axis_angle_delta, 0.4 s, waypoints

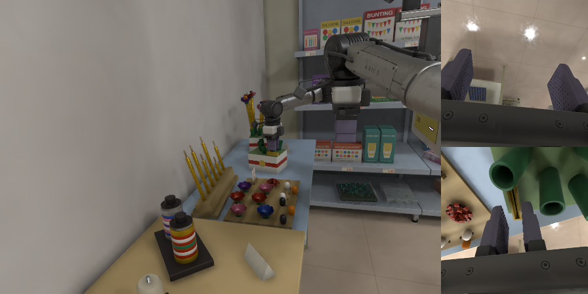R 596 -184 128, 0 0 -100, -26 -97 0, 20. L 342 327 341, 0 0 -100, 0 -100 0, 94. Base. Camera 386 1003 525, 35 -89 -30, -94 -33 -9

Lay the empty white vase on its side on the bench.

right position: 0.4 0.3 3.1; rotation: -0.21 0.35 0.91 19.6; gripper: 5.8
left position: 0.0 0.0 0.0
base: 0.0 0.0 0.0
